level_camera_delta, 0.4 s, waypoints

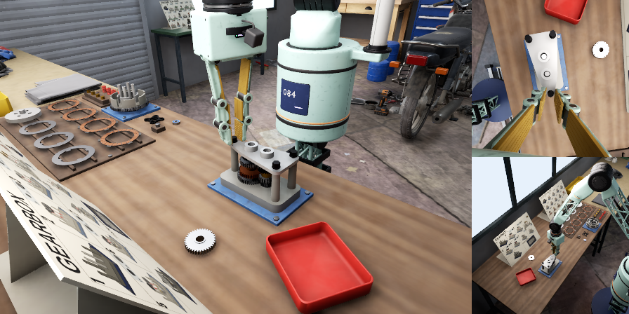R -16 298 624, 0 100 0, -88 0 -48, 22. Base. Camera 1245, -2 50 86, 100 3 0

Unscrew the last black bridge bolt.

R500501500500578500500 B500500500
